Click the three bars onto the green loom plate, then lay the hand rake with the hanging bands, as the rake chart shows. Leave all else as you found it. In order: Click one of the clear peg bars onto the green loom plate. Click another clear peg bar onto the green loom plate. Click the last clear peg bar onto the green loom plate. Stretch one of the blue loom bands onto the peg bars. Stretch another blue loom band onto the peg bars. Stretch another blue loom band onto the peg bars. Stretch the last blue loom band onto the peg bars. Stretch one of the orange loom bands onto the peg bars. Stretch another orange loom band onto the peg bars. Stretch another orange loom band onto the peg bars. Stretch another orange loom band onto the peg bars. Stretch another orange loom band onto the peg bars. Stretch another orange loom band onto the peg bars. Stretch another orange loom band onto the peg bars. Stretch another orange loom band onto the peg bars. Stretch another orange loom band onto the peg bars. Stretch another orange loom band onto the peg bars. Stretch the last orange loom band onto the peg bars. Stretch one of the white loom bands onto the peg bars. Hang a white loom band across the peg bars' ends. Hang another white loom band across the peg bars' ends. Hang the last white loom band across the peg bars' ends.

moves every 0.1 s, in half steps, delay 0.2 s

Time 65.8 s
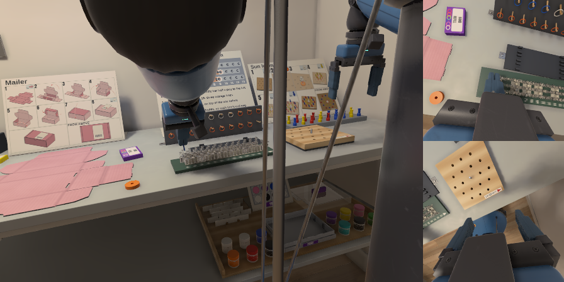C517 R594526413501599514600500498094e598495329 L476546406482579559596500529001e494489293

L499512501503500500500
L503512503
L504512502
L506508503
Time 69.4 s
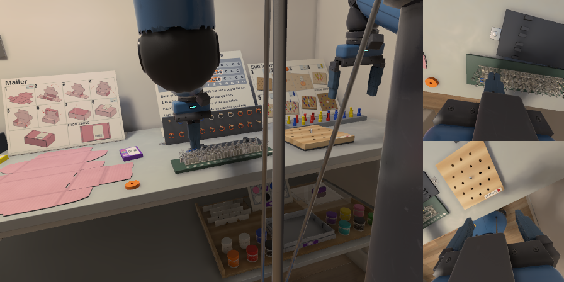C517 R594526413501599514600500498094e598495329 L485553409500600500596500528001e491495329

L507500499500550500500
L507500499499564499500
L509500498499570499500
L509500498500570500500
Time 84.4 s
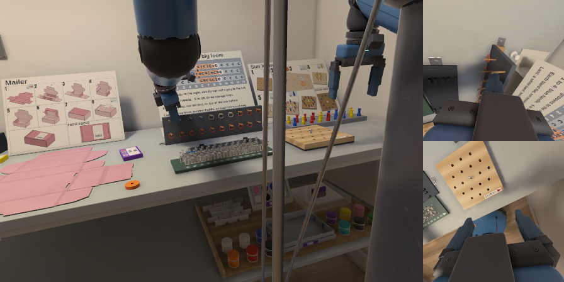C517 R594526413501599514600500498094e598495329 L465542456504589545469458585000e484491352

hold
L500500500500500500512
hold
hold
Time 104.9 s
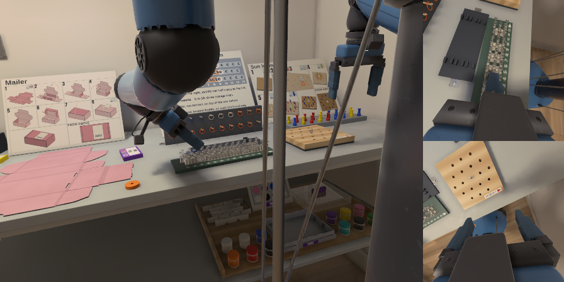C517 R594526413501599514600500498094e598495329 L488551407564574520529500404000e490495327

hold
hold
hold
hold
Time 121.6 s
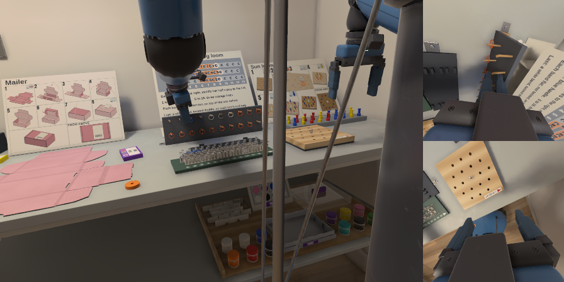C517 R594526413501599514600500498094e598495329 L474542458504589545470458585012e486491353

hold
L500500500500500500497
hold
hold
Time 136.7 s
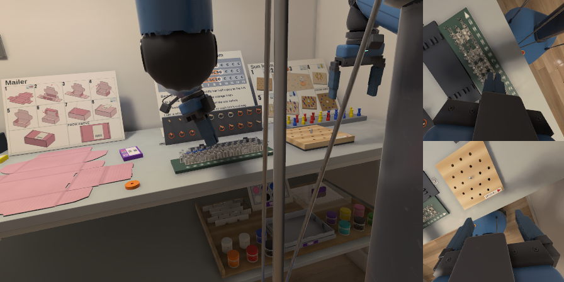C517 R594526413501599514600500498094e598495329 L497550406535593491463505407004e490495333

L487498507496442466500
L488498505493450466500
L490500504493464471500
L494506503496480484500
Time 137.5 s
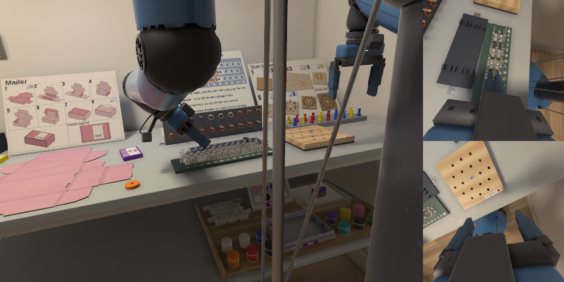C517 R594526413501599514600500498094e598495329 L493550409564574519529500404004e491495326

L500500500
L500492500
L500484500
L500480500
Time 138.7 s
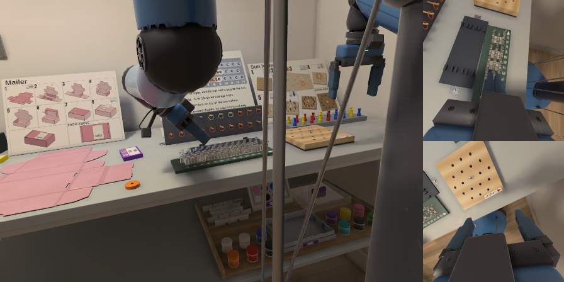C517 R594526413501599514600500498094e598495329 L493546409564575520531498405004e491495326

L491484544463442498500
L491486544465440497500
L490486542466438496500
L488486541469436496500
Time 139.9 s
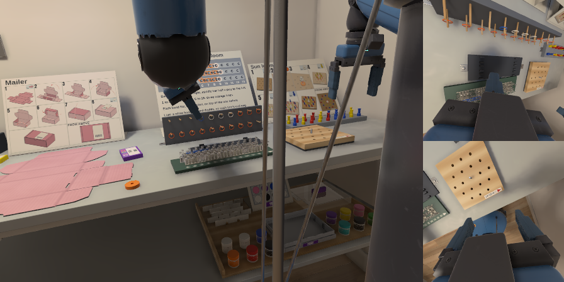C517 R594526413501599514600500498094e598495329 L487535434536587533587456520000e487494339

L490486531485432489500
L490488531486432488500
L492486529491432487500
L492486527492432486500
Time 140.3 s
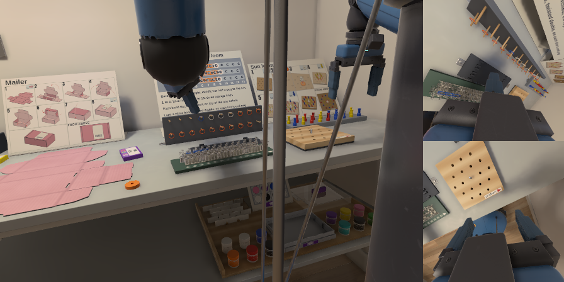C517 R594526413501599514600500498094e598495329 L485532441525590537561456566000e487494343

L493486528495432486500
L495488529498432486512
L496494528499436484500
L497502530501444486500
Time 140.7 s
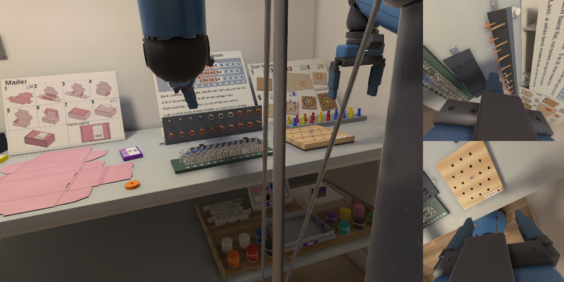C517 R594526413501599514600500498094e598495329 L483529448514590541514457589000e488493346

L499516528500462492500
L500526524500478494500
L502532520
L501530516
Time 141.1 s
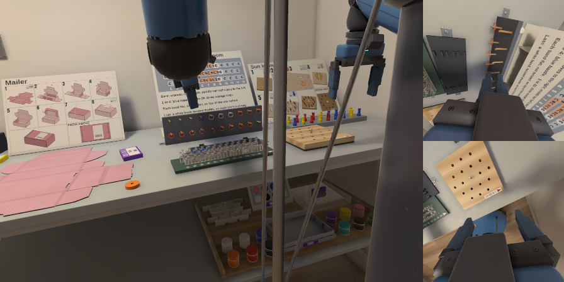C517 R594526413501599514600500498094e598495329 L483530454505589545473458587012e488492350

L500518508
hold
hold
hold
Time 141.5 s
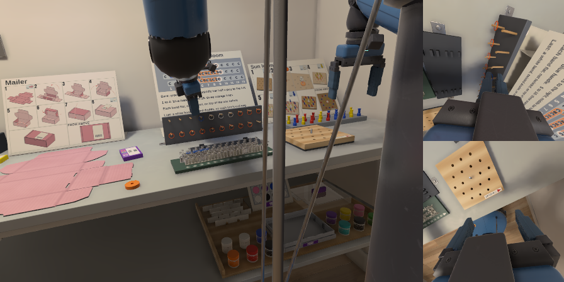C517 R594526413501599514600500498094e598495329 L483536458504589545469458586012e488491352

hold
hold
L501508504
L500518508
L501520510
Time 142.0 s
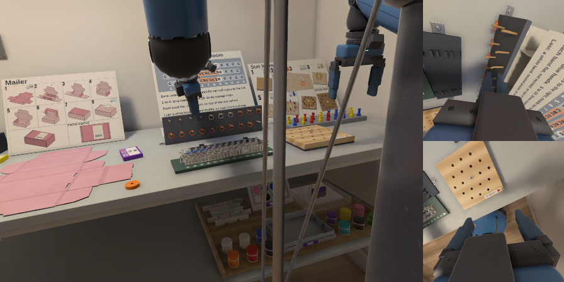C517 R594526413501599514600500498094e598495329 L483536458504589545470458586012e488491352

L500518508500498500500
L500514508
L500510506
L501506504
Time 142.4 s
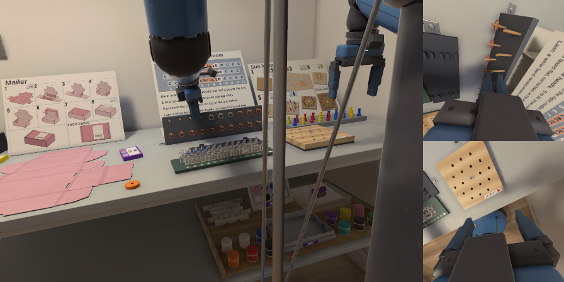C517 R594526413501599514600500498094e598495329 L483541460504589545469459586012e488491354

L503504503
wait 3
L503502500
L503502500
hold
hold
L503502500500502500497
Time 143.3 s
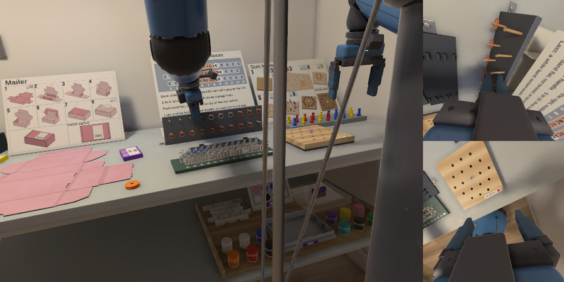C517 R594526413501599514600500498094e598495329 L483542461504589545469458585012e488491355

hold
hold
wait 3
L501502499500500500496
hold
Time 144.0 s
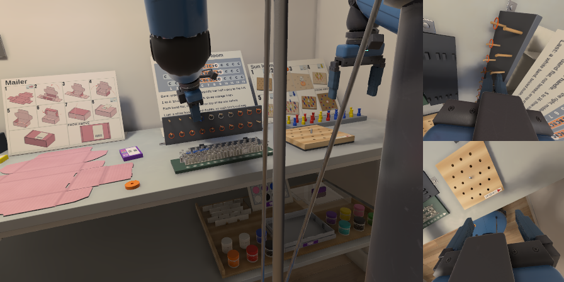C517 R594526413501599514600500498094e598495329 L483542461504589545469458585009e488490355

hold
hold
hold
hold
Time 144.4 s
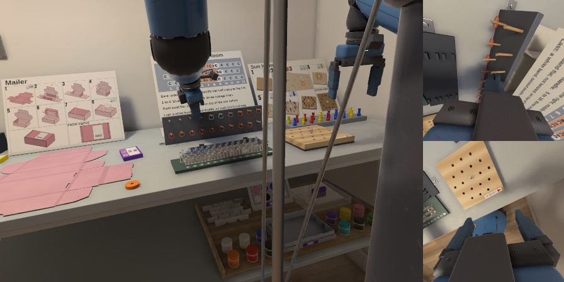C517 R594526413501599514600500498094e598495329 L484543461504589545470458585001e488490355

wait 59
L497498497499498499497
L497498494
L495496494
L495496494500500497509
hold
hold
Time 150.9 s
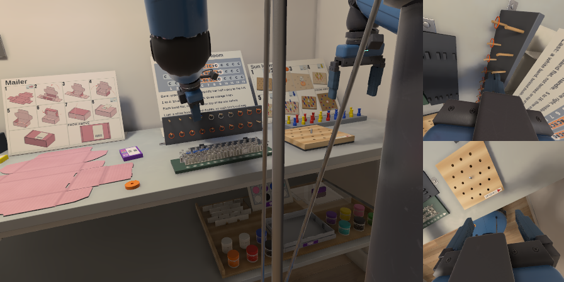C517 R594526413501599514600500498094e598495329 L484542461504589545469458586000e488491355

hold
hold
hold
hold
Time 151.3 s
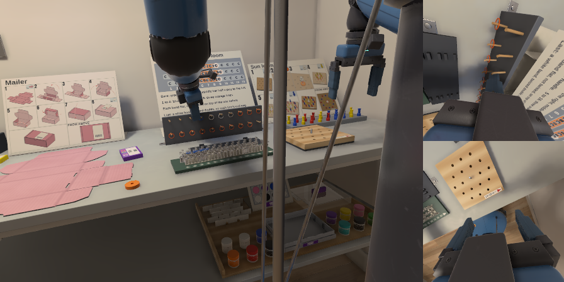C517 R594526413501599514600500498094e598495329 L483542461505589545469458585000e488491355

L500500500500500500497
hold
hold
L500498500500500500509
hold
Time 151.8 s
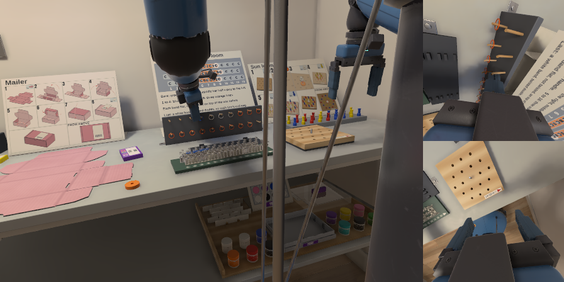C517 R594526413501599514600500498094e598495329 L483542461505589545469458585001e488491355

hold
hold
L499500499500500500511
hold
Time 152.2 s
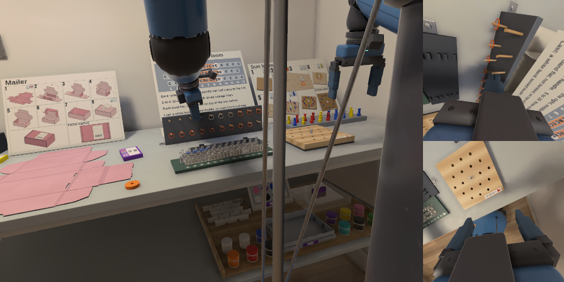C517 R594526413501599514600500498094e598495329 L483542461505589545469458585001e488491355

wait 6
L500498500
hold
hold
hold
L500498500500500500497
hold
hold
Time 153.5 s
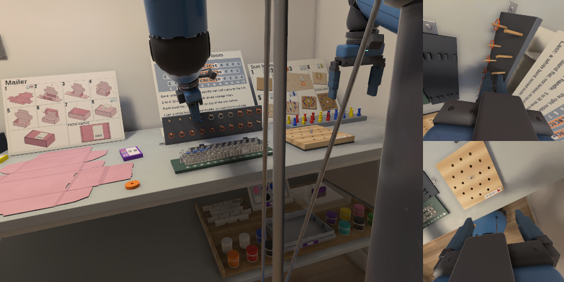C517 R594526413501599514600500498094e598495329 L483542461505589545469459585012e488491355

L500500500500500500497
hold
hold
hold
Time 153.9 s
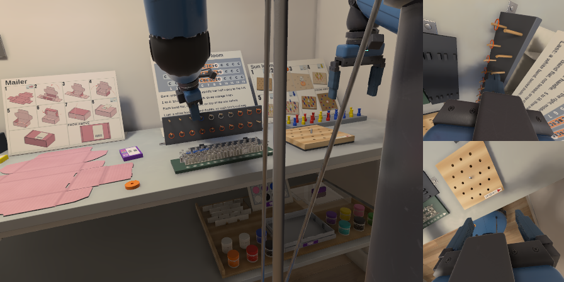C517 R594526413501599514600500498094e598495329 L483542461505589545469459585001e488491355

hold
L500494497
L500490494
L503488486
L507492478500500500500
L508498471496502501500
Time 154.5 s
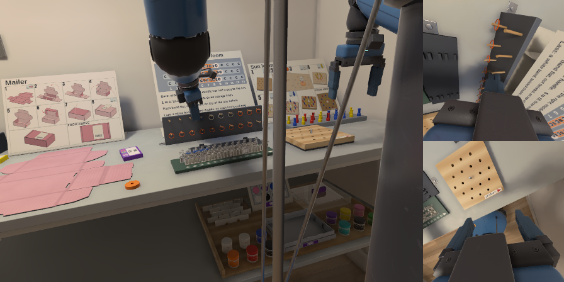C517 R594526413501599514600500498094e598495329 L483542460505589545469459586001e488491354

L510500461489504502500
L512502454474512507500
L510502455461520511500
L502498482460522510500
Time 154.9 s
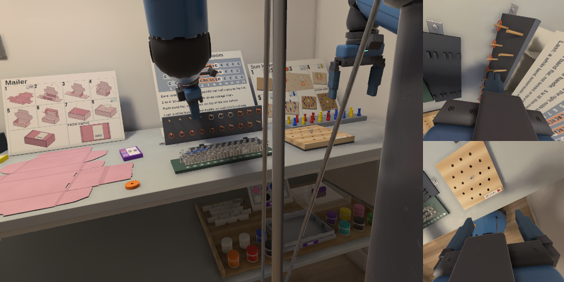C517 R594526413501599514600500498094e598495329 L483540457504590543470460587001e489491352

L499498484459522508500
L499498482466518507500
L501498480474514507500
L501502475483508508500
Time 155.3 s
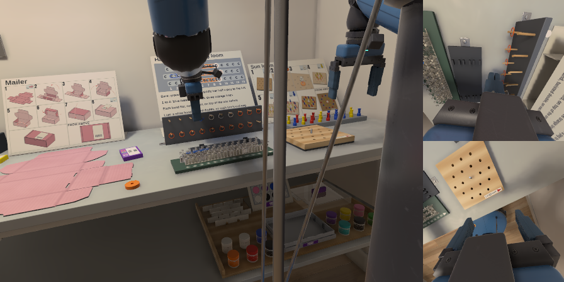C517 R594526413501599514600500498094e598495329 L485541449502598518485483597001e489488361

L503500473493504507500
L503502470497502506500
L501502472498500507500
L501502472498500507500
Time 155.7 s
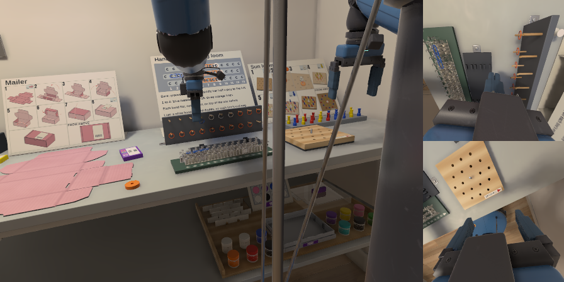C517 R594526413501599514600500498094e598495329 L485541443496600500494500600001e490487363

L503504470500500506500
L503504470501500507500
L503502470500500508500
L501502472498500507500
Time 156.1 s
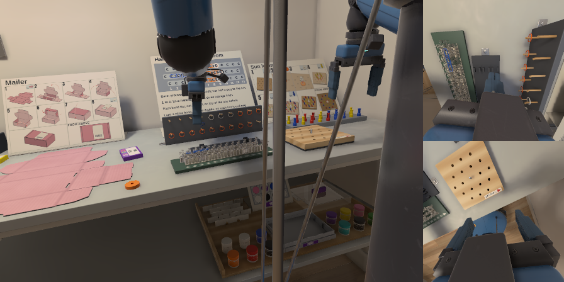C517 R594526413501599514600500498094e598495329 L485542437491600499495500600001e491490358

L501504472500500506500
L501504472500500506500
L503504470498500507500
L503502470498500507500
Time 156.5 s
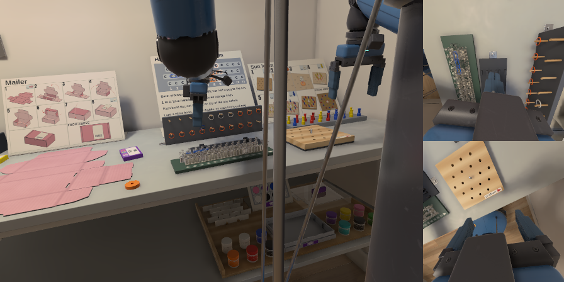C517 R594526413501599514600500498094e598495329 L486542431487599499495500600001e492492351

L501500472500500506500
L503502470500500506500
L503504470498500507500
L501502472498500507500
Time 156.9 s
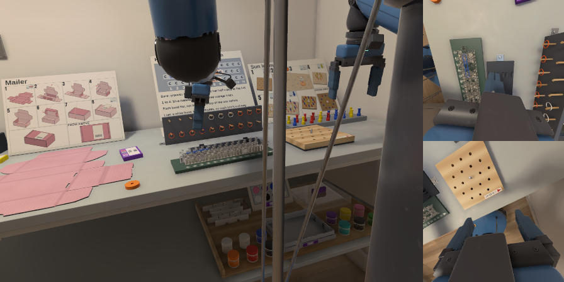C517 R594526413501599514600500498094e598495329 L486543424481598499495500600001e492493345

L501502472500504506500
L501504475503516506500
L502502482507528505500
L503502486510540502500
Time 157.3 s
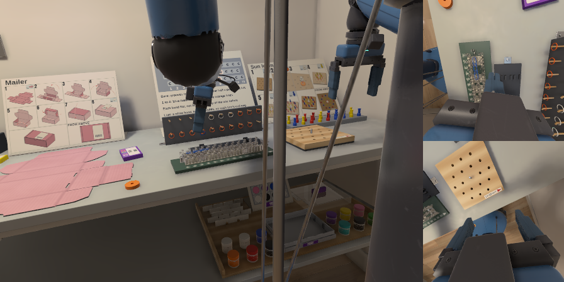C517 R594526413501599514600500498094e598495329 L486544418476597499496500600001e492494339

L502502487511552503500
L502500490512560508500
L503500489515562511500
L503498489516562512500
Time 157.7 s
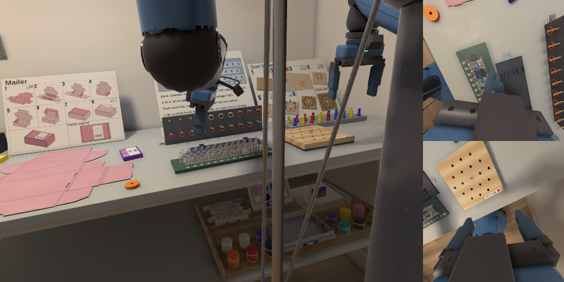C517 R594526413501599514600500498094e598495329 L487544415475596511520494598001e491495328

L505498485515562516500
L507502478515562522500
L507504472515560525500
L504500475513552523500
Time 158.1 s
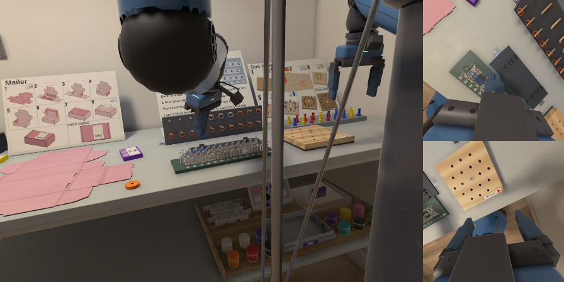C517 R594526413501599514600500498094e598495329 L488543416478591536568487573001e489494314

L505496482515544522500
L505500485512532516500
L502504487508520512500
L500508492
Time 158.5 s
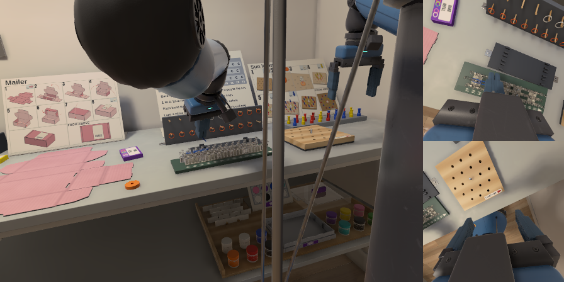C517 R594526414501599514600500498094e598495330 L489544412481582554592496539001e486491301

L500510497501502501500
L499506499
hold
hold
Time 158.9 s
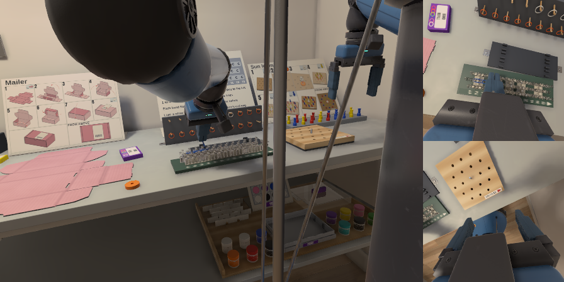C517 R594526413501599514600500498094e598495329 L490546410481579559595500530001e486490297

hold
hold
L500504503503502500500
L500512506
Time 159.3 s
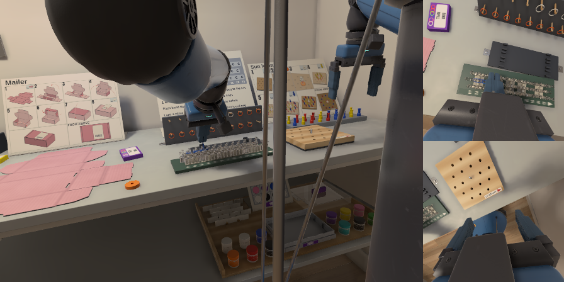C517 R594526413501599514600500498094e598495329 L489546410481579559595500530001e486491298

L501516504503500500500
L503520503501500501500
L506524503
L507526502
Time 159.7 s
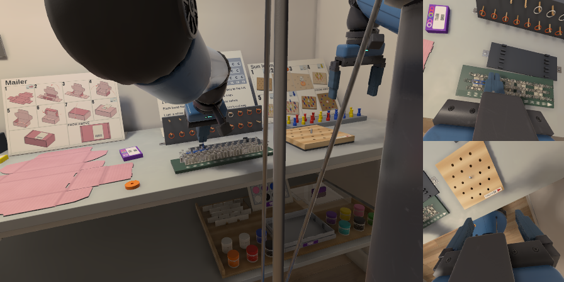C517 R594526412501599514600500498094e598495329 L490547411482578561596499529001e486490298

L513526502497500500500
L516524499493500498500
L520524501492500497500
L524522502489500497500
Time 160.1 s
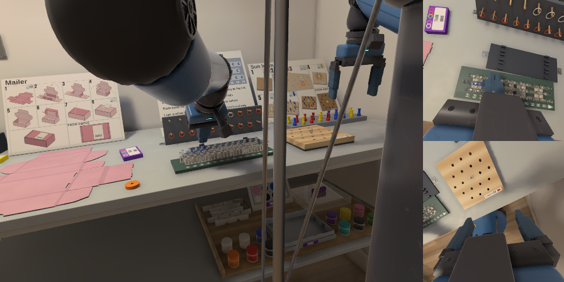C517 R594526412501599514600500498094e598495329 L490547412481576562596500530001e485491298

L529522505487502495500
L534520507485502495500
L508500503489498497500
L503502500483498496500
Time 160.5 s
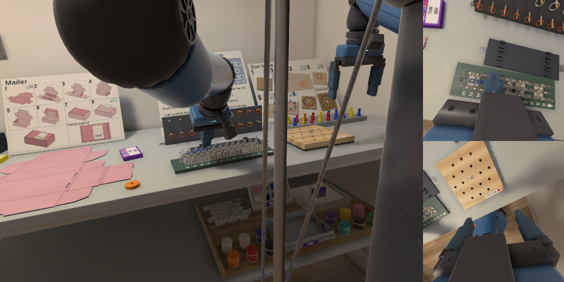C517 R594526412501599514600500498094e598495329 L493550412483579558596499529001e485492302

L503500503482500495500
L503500506485500495500
L501504501483500496500
L503504500482500495500
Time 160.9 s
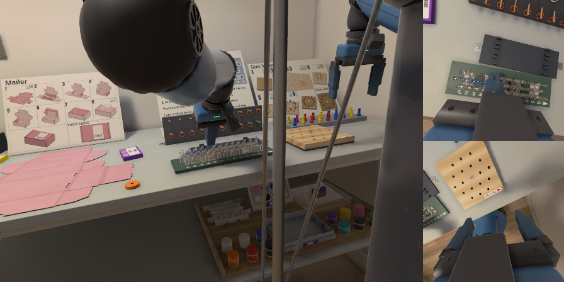C517 R594526412501599514600500498094e598495330 L495550413485585550596500529001e487493307

L503502500483500494500
L503502500485500495500
L503502500485500495500
L503502500483500494500
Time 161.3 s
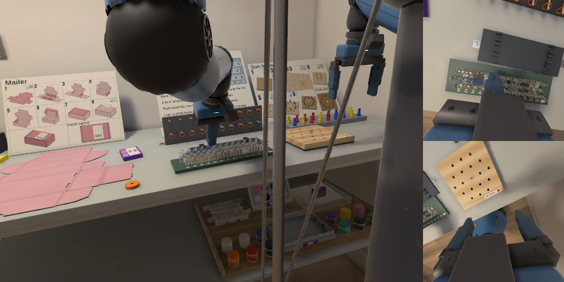C517 R594526413501599514600500498094e598495330 L496551414488591539596500529001e489494312

L503502503483498494500
L503502503485500495500
L504502502485500495500
L503500500485500495500
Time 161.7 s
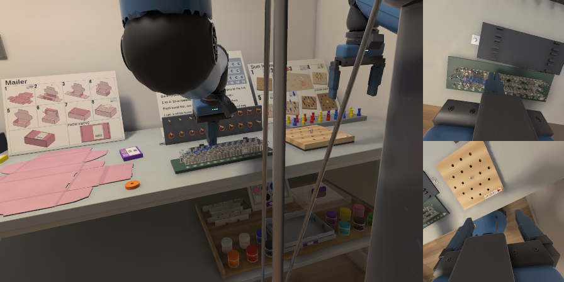C517 R594526413501599514600500498094e598495329 L496552414492596527596500530001e490495319

L503502500485500495500
L504502502485500495500
L504502502483500494500
L504500502485500495500
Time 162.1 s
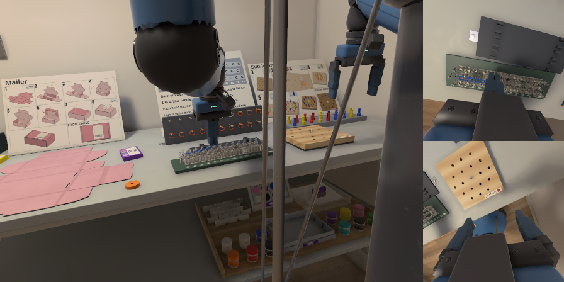C517 R594526413501599514600500498094e598495329 L497552414495599516596500529001e491495325

L504500502486500497500
L504502499487500495500
L503502494
L503500492
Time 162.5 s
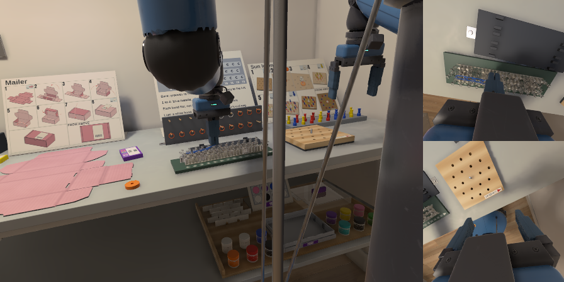C517 R594526413501599514600500498094e598495329 L498552414499600504596500529001e492495332

L505500490500506500500
L506500492500514500500
L506500495500524500500
L506500497500534500500
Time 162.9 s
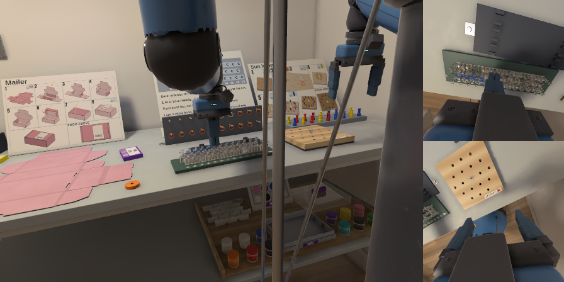C517 R594526413501599514600500498094e598495329 L498553413500600501596500527001e492495333

L507500499500550500500
L507500499499564499500
L509500498499570499500
L509500498500570500500
